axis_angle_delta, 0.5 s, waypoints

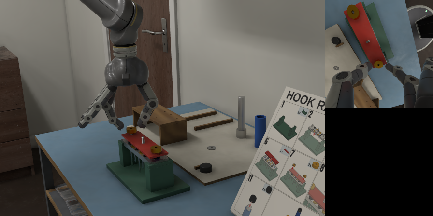R 493 -105 139, 0 0 -100, -85 52 0, 35, tips 0 -30 176, 30 122 159, 0 28 178, -30 122 159. Base. Camera -24 -1138 540, 49 82 -31, 85 -53 -5

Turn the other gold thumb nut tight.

position: 0.0 -0.1 0.5; rotation: 0.01 0.00 1.00 55.4; gripper: 3.5; thumb: 0.0 0.0 0.0; index: 0.0 0.4 -0.4; middle: 0.0 0.0 0.0; ring: 0.0 0.3 -0.3
base: 0.0 0.0 0.0
